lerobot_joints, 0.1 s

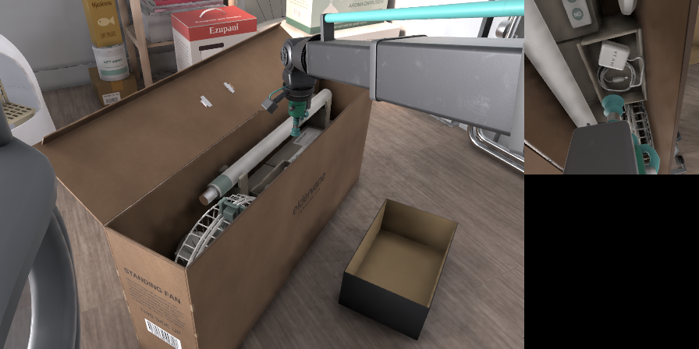R joints -37 74 214 214 0 -74 50, 752 525 348, 0 0 -100, -23 -97 0, 40. Torso joints 285. Camera -74 332 839, 77 26 -59, 32 -95 0
{"j1.pos": -36.8, "j2.pos": 74.5, "j3.pos": 214.4, "j4.pos": 214.4, "j5.pos": 0.1, "j6.pos": -74.2, "j7.pos": 50.0, "grip.pos": 100, "t1.pos": 284.7}

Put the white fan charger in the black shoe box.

{"j1.pos": -36.5, "j2.pos": 71.7, "j3.pos": 220.1, "j4.pos": 220.0, "j5.pos": -0.1, "j6.pos": -71.6, "j7.pos": 49.6, "grip.pos": 100, "t1.pos": 284.7}
